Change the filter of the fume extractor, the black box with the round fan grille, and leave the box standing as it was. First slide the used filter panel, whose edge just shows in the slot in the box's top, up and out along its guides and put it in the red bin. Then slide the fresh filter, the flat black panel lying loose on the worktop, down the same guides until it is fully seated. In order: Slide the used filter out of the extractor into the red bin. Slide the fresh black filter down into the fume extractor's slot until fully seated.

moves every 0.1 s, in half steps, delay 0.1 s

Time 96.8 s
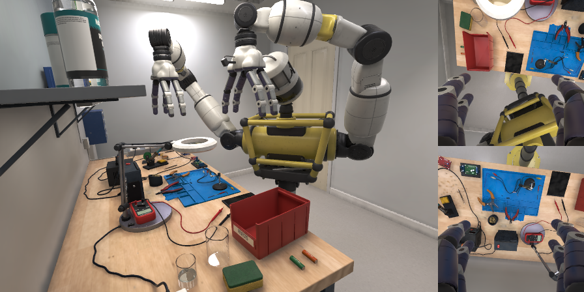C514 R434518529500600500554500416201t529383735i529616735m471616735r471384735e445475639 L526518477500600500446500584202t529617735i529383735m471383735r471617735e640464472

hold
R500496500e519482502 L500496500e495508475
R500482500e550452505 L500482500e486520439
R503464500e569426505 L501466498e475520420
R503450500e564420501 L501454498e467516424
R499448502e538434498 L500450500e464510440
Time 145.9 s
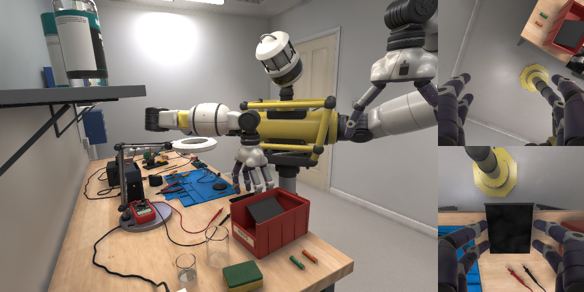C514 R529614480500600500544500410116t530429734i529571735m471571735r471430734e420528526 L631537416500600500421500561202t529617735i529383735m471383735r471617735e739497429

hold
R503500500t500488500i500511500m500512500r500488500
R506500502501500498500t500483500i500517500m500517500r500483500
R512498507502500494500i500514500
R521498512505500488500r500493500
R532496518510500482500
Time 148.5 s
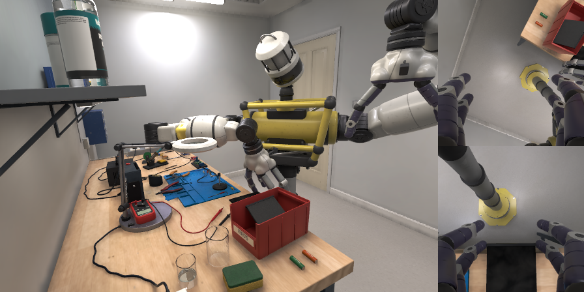C514 R552619492531594515543500410131t530422734i529578735m471579734r471421734e417546526 L631537416500600500421500561202t529617735i529383735m471383735r471617735e739497429

Rt500499501i500498501m500495501r500505501
Rt500501501i500496501m500492501r500508501
Rt500503500
Rt500506499i500493499m500489500r500512500
hold
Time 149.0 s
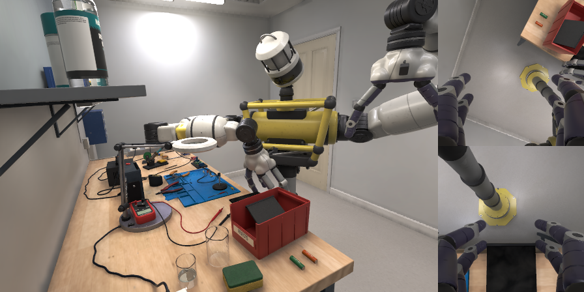C514 R552619492531594515543500410123t530425735i529573736m471579735r471421735e417546526 L631537416500600500421500561202t529617735i529383735m471383735r471617735e739497429

Rm500489500
Ri500499500
hold
R500502500
Rr500511500
R500502500t500499500i500504500m500494500r500506500
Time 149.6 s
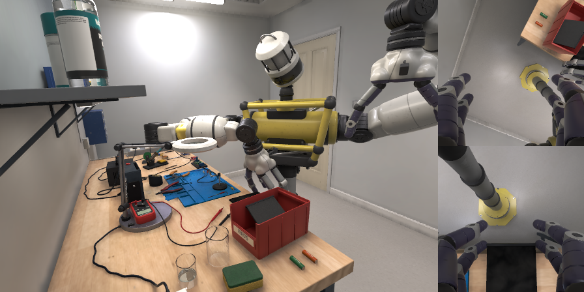C514 R552619492531594515543500410115t530428734i529569735m471579735r471422735e417546526 L631537416500600500421500561202t529617735i529383735m471383735r471617735e739497429

R500502500m500493500r500507500
Rm500491500r500508500
R500502500m500490500r500509500
Rm500489499r500510500
Rm500488499r500511499
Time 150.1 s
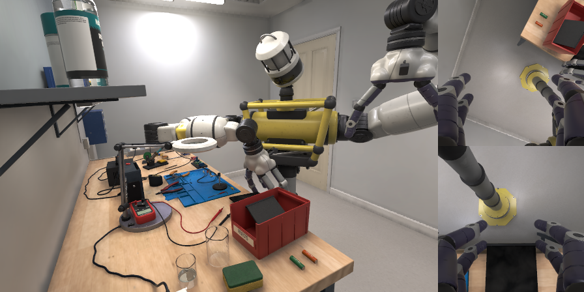C514 R552619492531594515543500410119t530427734i529572735m471579735r471422735e417547526 L631537416500600500421500561202t529617735i529383735m471383735r471617735e739497429

Rm500487499r500513499
Rm500486500r500514500
Rm500485500r500515500
Rm500484500r500516500
Rm500483500r500517500
Rm500482500r500518500
Rm500481500r500519500
R500498500m500480500r500520500
R499494502m500479500r500521500
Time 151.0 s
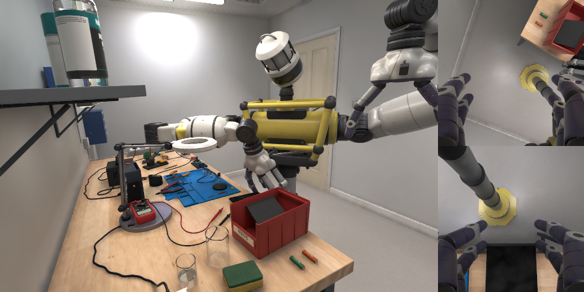C514 R552619492531594515543500410119t530427734i529572735m471578734r471422734e417547526 L631537416500600500421500561202t529617735i529383735m471383735r471617735e739497429

R497490500m500478500
R498482499m500477500r500522500
R497474497m500476500r500524500e502480501
R497468497m500475500r500525500e502478501
R494464498m500474500r500526500e499478504
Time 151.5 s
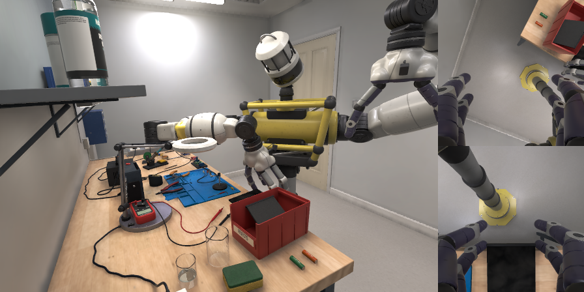C514 R551615492531594514543500410119t530427734i529572735m471578734r471422734e417544526 L631537416500600500421500561202t529617735i529383735m471383735r471617735e739497429

R494458498m500473499r500527499e499478504
R493452496501500498500r500528499e496478507
R494446498m500472498r500529499e496476507
R493446496501500498500m500471498e502476504
R493446496m500470498r500530498e502476504
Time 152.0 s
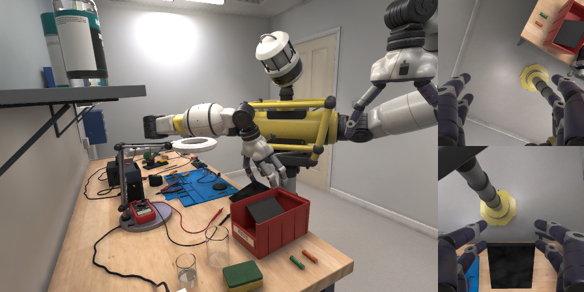C514 R550602491532594515543499410119t530427734i529572735m471577735r471422734e416538528 L631537416500600500421500561202t529617735i529383735m471383735r471617735e739497429

R494446495504500498500m500469498r500531498e498476506
R494444495m500468498r500532498
R495442496501502498500r500533498
R500438500501508498500m500467497r500534498
R504432501501514498500m500466497r500535497e504456511
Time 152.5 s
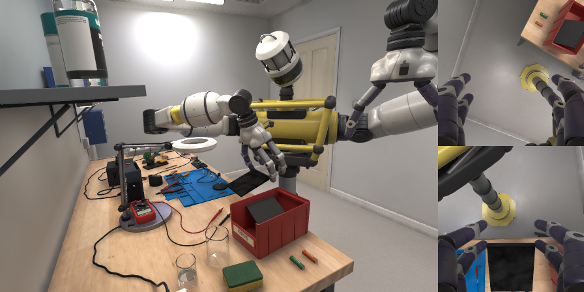C514 R548586490534593515541500409119t530427734i529572735m471577735r471422734e416531530 L631537416500600500421500561202t529617735i529383735m471383735r471617735e739497429

R512428502500518500500m500465497r500536497
R516426500500524500500m500464497r500537497
R514428499500530500500r500538497
R508434491501538498500m500463496e500444528
R504446480500548497500m500462496r500539496e495444537
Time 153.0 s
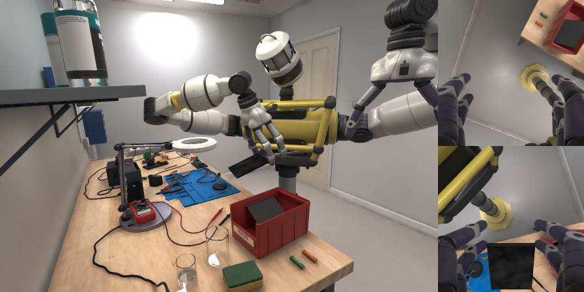C514 R551567490536593507520500402119t530427734i529572735m471577734r471422734e417518533 L631537416500600500421500561202t529617735i529383735m471383735r471617735e739497429

R497458466500558497500m500461496r500540496e492446545
R490468458498566496500r500541496
R479472457498570496500m500460495r500542495
R468472458497574495500m500459495r500543495e490448562
R456472459495576496500m500458495r500544495e492444566
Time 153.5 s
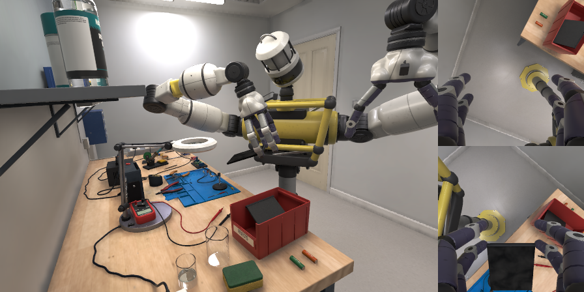C514 R548557479536592486461501408119t530427734i529572735m471577734r471422734e416503544 L631537416500600500421500561202t529617735i529383735m471383735r471617735e739497429

R447472461496576499500r500545495e498440566
R436472468496574499500m500457495r500545494e502444564
R427472476494574501500m500456494r500546494e503446565
R419472485494576501500m500455494r500547494e506446565
R416474495496574502500r500548494e510446563
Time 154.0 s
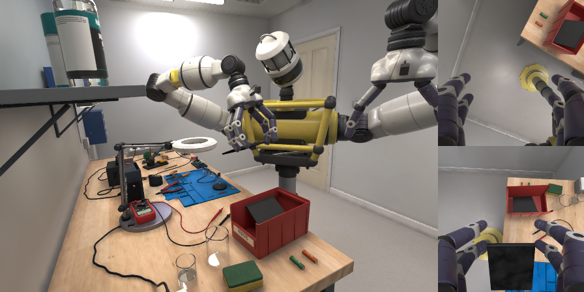C514 R532549470520591463410501456119t530427734i529573735m471577734r471423734e416488561 L631537416500600500421500561202t529617735i529383735m471383735r471617735e740497429

R411474504497572503500m500454494r500549493e514448561
R409474516496570505500m500453493e517452555
R409474526496570505500m500452493r500550493e518454554
R408474536498570506500r500551492e519454552
R412476544501568506500m500451493e523458548
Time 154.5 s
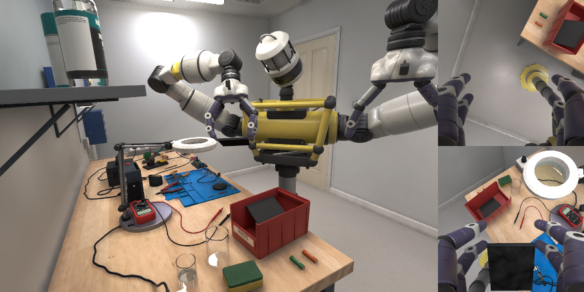C514 R507542473493590456402502521119t530427734i529573735m471577734r471423734e418477578 L631537416500600500421500561202t529617735i529383735m471383735r471617735e740497429

R416476552501566506500m500450492r500552492e524460546
R421478562501566506500e524462543
R427478570502564507500m500449492r500553492e525462542
R437480570502558507500e525466536
R445482564502552507500m500448492r500554492e521472531
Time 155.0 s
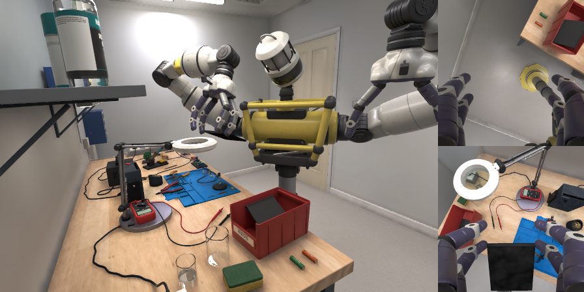C514 R485536489469589467431503572119t530427734i529573735m471577734r471423734e422469592 L631537417500600500421500561202t529617735i529383735m471383735r471617735e740497429

R454486553503542505500r500555492e519478521
R468490536505530504500m500447492
R482494519505518504500
R494500508m500446492
hold
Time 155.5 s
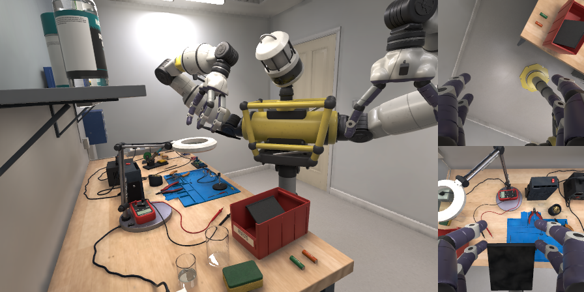C514 R476533499459589478455502589119t530427734i529573735m471577734r471423734e424465599 L631537416500600500421500561202t529617735i529383735m471383735r471617735e739497429

Rm500445492
hold
hold
R497500500
R493500499
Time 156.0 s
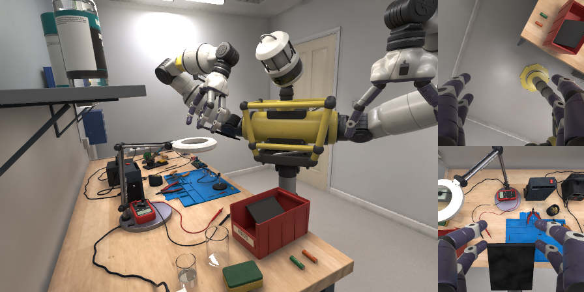C514 R476533500458588479455500589119t530427734i529573735m471577734r471423734e425464598 L631537416500600500421500561202t529617735i529383735m471383735r471617735e739497429

R486500501
R482500503
R476500504
R472500503
R472500503
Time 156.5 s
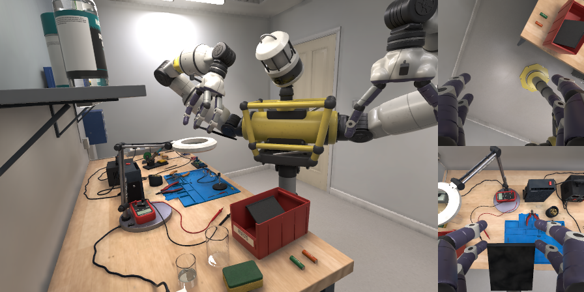C514 R471533500459589479455500589119t530427734i529573735m471577734r471423734e422467600 L631537416500600500421500561202t529617735i529383735m471383735r471617735e739497429

R472500503
R476500504
R482500503e497504513
R487500500
R493498499
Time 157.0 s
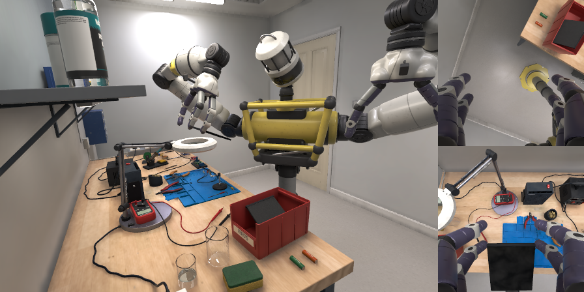C514 R465533501459589479455500589119t530427734i529573735m471577734r471423734e419471604 L631537416500600500421500561202t529617735i529383735m471383735r471617735e740497429

hold
R499500502
hold
hold
hold
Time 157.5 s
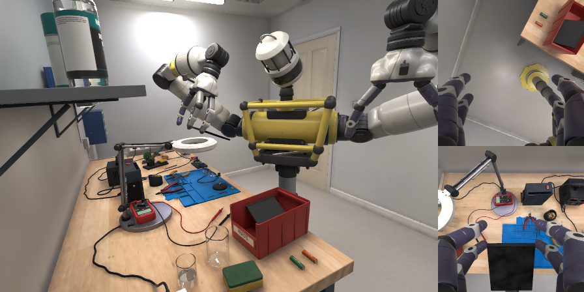C514 R464533501458588479455500589119t530427734i529573735m471577734r471423734e419471605 L631537416500600500421500561202t529617735i529383735m471383735r471617735e739497429

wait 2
R497500500t500496500i500504500m500449493r500551493
R494500501
R489500501
R483500502
R479500503
R476500504
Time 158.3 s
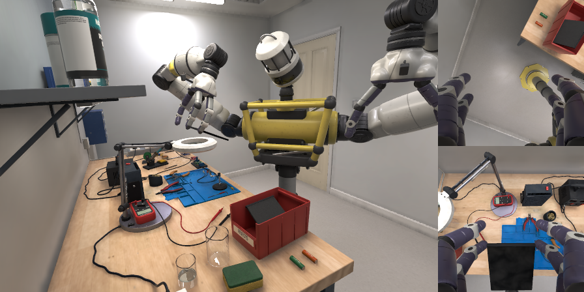C514 R462533501458588479455500589126t530424734i529576735m471577734r471423734e418472606 L631537416500600500421500561202t529617735i529383735m471383735r471617735e739497429

R476500504
R479500503
R483500502
R489500501
R493500502
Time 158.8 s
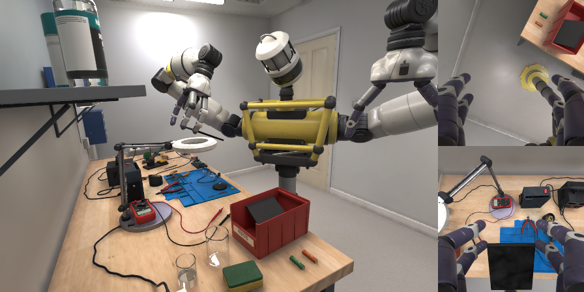C514 R456533502459589479455500589127t530424734i529576735m471577734r471423734e415476608 L631537416500600500421500561202t529617735i529383735m471383735r471617735e739497429

hold
hold
hold
hold
R492500501500500503500
R477500502498500506500
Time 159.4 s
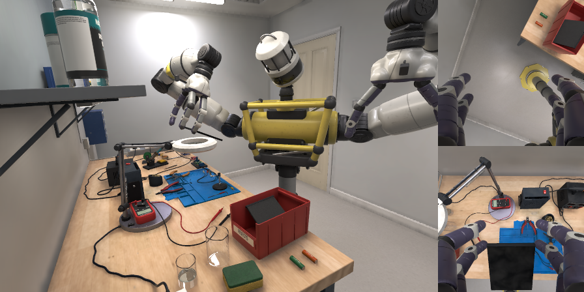C514 R455533502458588479455500589127t530424734i529576735m471577734r471423734e414477609 L631537416500600500421500561202t529617735i529383735m471383735r471617735e739497429

R461500504495500509500e491514524
R444500505493500512500e486522533
R428500508490500518500e480532540
R417502509489500520500r500551494e477540543
R413500508489500522500e477544543
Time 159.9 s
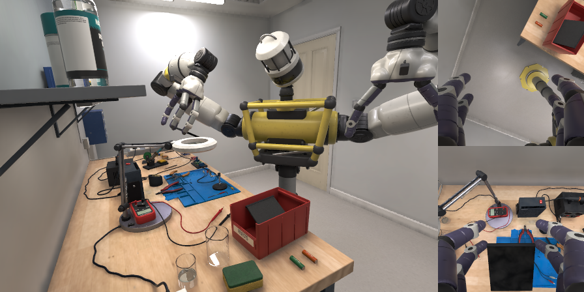C514 R443533503450583475455500589127t530424734i529576735m471577734r471423734e411482615 L631537416500600500421500561202t529617735i529383735m471383735r471617735e740497429

R413500508489500522500e476548542
R414500510489500522500e477552541
R414500510489502522500e477554541
R414502510488502524500e478558542
R413502508488500524500e481562542
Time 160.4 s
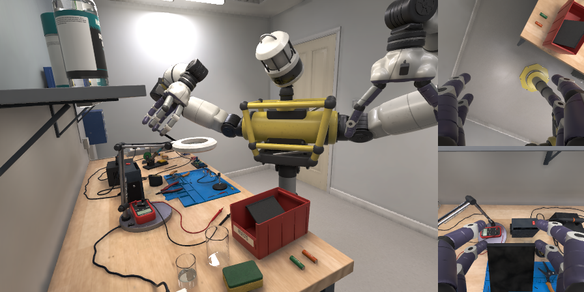C514 R419532505437570467454500589127t530424734i529576735m471577734r471423734e405496627 L631537416500600500421500561202t529617735i529383735m471383735r471617735e740497429

R414502510488500524500e483564543
R418502508488500524500
R422504506487500525500
R429508504487502525500r500551493e481582526 L500500500500500500500
R436510502486502527500
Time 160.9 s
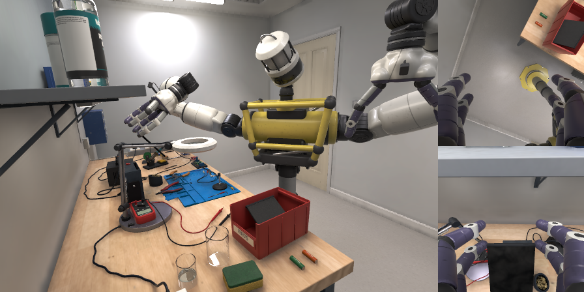C514 R396532507425553461454500589127t530424734i529576735m471577734r471423734e400514638 L631537416500600500421500561202t529617735i529383735m471383735r471617735e740497429

R442514501487500528500
R453510500486500527500
R463510501489500522500
R473506498492500516500
R483506499495500509500
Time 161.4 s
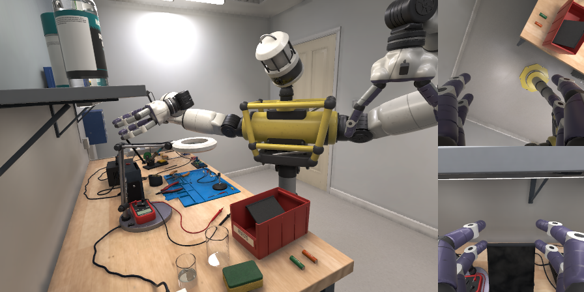C514 R381534507415530457455500589127t530424734i529576735m471577734r471423734e397531645 L631537417500600500421500561202t529617735i529383735m471383735r471617735e740498429

R491502498
R493502496
hold
R494502498
hold
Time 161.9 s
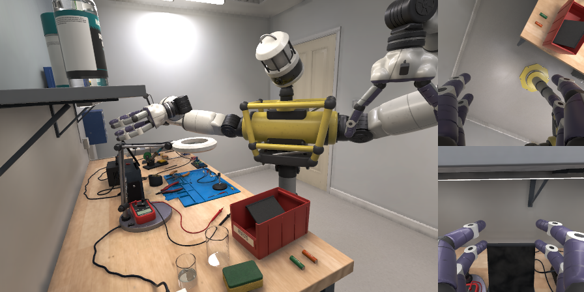C514 R378535506414526456455500589127t530424734i529576735m471577734r471423734e397534646 L631537416500600500421500561202t529617735i529383735m471383735r471617735e740497429

hold
R498500499
hold
R500500500
hold
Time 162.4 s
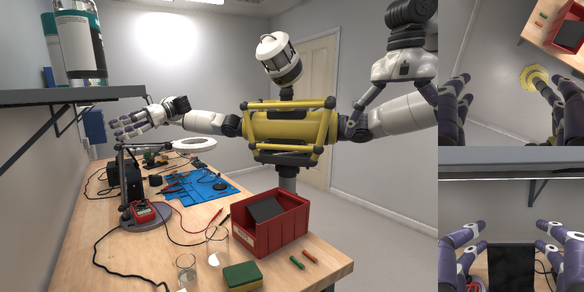C514 R377535506414526456455500589127t530424734i529576735m471577734r471423734e397535646 L631537416500600500421500561202t529617735i529383735m471383735r471617735e740497429

hold
hold
R498502499
R500502497
R499504494502498501500
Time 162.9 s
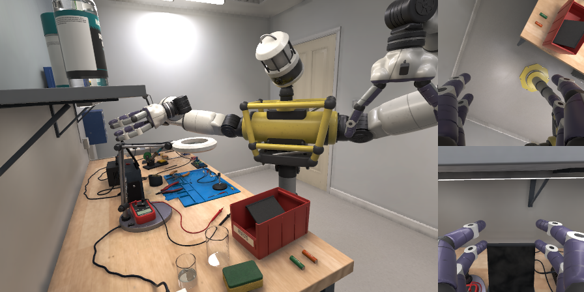C514 R377535506414526456455500589127t530424734i529576735m471577734r471423734e397535646 L631537416500600500421500561202t529617735i529383735m471383735r471617735e740497429

R498504493
R497506495r500552493
R498508496
R500510497
R501510498
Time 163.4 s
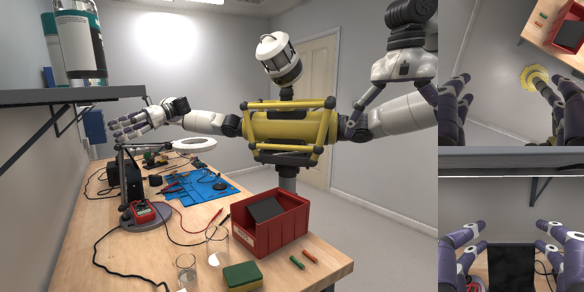C514 R377536504414526456454499589127t530424734i529576735m471577734r471423734e397535646 L631537416500600500421500561202t529617735i529383735m471383735r471617735e740497429

R500510500
R502510501
R502510501
R502510501
R500508500
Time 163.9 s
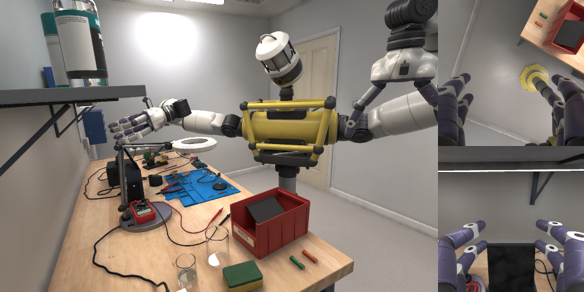C514 R377539504414526456454499589127t530424734i529576735m471577734r471423734e397536646 L631537416500600500421500561202t529617735i529383735m471383735r471617735e740497429

R500504500
hold
hold
hold
R502500501501500498500
R505498504503500497500
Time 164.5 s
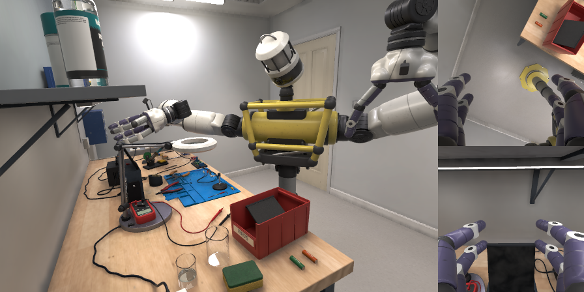C514 R377540504414526456454499589127t530424734i529576735m471577734r471423734e397536646 L631537416500600500421500561202t529617735i529383735m471383735r471617735e740497429

R511496506504500493500
R514494509505500491500
R516496508505500491500
R516496508505500491500
R516498508505500491500
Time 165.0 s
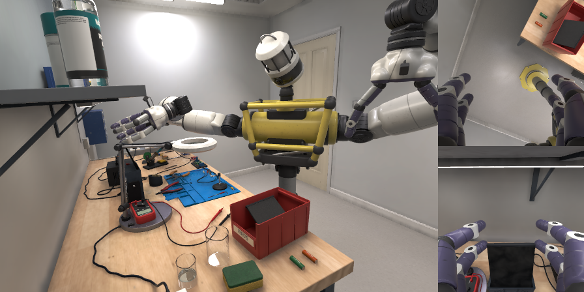C514 R380539506416532456454499589127t530424734i529576735m471577734r471423734e397535646 L631537416500600500421500561202t529617735i529383735m471383735r471617735e740497429

R516500508505500491500e503482497
R516504508505500491500e503482500
R515504507504500493500
R511506506505500494500
R506504505
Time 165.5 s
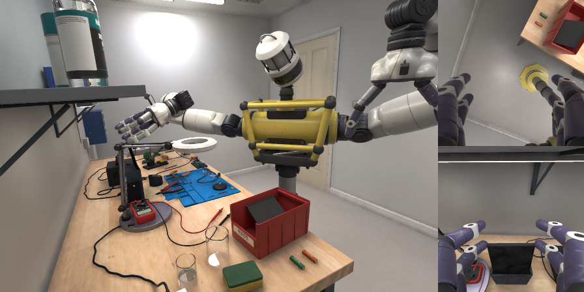C514 R385540508419540457453499588127t530424734i529576735m471577734r471423734e397531646 L631537416500600500421500561202t529617735i529383735m471383735r471617735e740497429

hold
hold
hold
R501502498500500497500
R504506501501500496500
